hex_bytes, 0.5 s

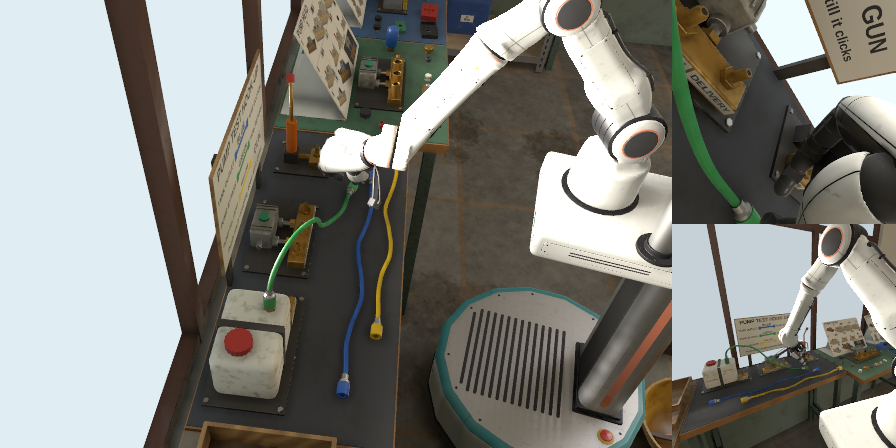R 72 1050 1176, 19 84 51, -94 1 34, 7, tips 22 46 175, 22 87 177, 9 62 104, -14 57 92, -30 55 84. Camera 1115, 3 72 70, 100 -4 0

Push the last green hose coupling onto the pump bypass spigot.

8897A89CE7ED7FA7DDE44800800800800800800800800800800800800800800800
